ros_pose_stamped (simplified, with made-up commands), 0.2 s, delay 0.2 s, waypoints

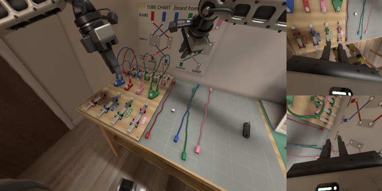R 617 -51 201, 55 14 -82, 74 36 57, 21. L 407 179 203, -2 -33 -94, -52 -80 29, 21. Base. Head 13 43. Camera 121 18 378, 71 16 -68, 22 -98 0
right_pose: {position: {x: 0.6167, y: -0.0515, z: 0.2012}, orientation: {x: 0.520, y: 0.799, z: 0.222, w: 0.202}}
right_gripper: {position: 0.0210}
left_pose: {position: {x: 0.4067, y: 0.1790, z: 0.2028}, orientation: {x: 0.949, y: -0.266, z: 0.035, w: 0.164}}
left_gripper: {position: 0.0209}
base: {forward: 0.0000, left: 0.0000, turn_left: 0.000}
head: {pan: 0.222, tilt: 0.751}

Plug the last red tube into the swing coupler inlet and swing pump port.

right_pose: {position: {x: 0.6481, y: -0.0546, z: 0.1492}, orientation: {x: 0.375, y: 0.888, z: 0.135, w: 0.231}}
left_pose: {position: {x: 0.3352, y: 0.0957, z: 0.1516}, orientation: {x: 0.968, y: -0.214, z: -0.059, w: 0.113}}
head: {pan: 0.211, tilt: 0.746}
